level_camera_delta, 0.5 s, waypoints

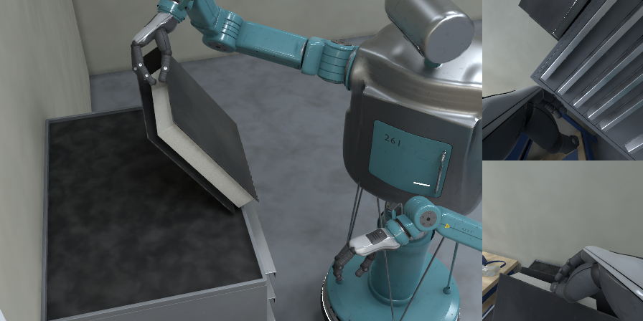R -199 739 1098, 19 75 -63, -97 6 -22, 5, tips 20 38 124, 21 59 126, 4 57 124. L 224 1189 924, -35 92 -20, 86 40 31, 47, tips 15 -16 124, 21 -78 126, 4 -78 125. Camera 2011, -2 67 75, 100 3 0

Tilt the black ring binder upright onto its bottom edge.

R495509498499500497582t481444494i500527500m500528502 L500500500500500500501t500500500i500500500m500499500
